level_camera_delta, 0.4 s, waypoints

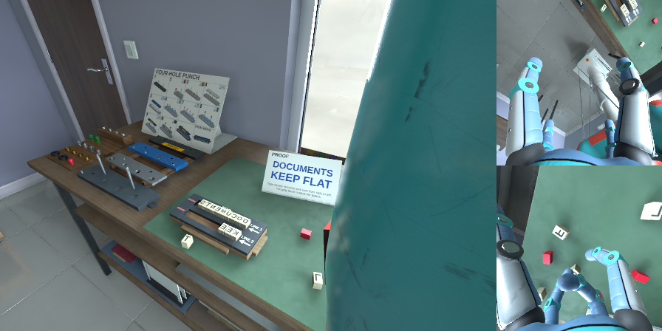R 252 388 327, 11 99 -13, -62 16 77, 73, tips 0 -104 100, 22 0 123, 0 -17 79, -22 0 123. L -203 -11 104, 0 100 0, 50 0 87, 126, tips 0 73 123, 73 0 123, 0 -73 123, -73 0 123. Base. Head -60 32. Camera 467, 0 53 85, 100 0 0

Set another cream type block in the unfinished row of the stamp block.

R521505538517516511499t500499500i499500500m500500500r500500500 L500500500 B500500500
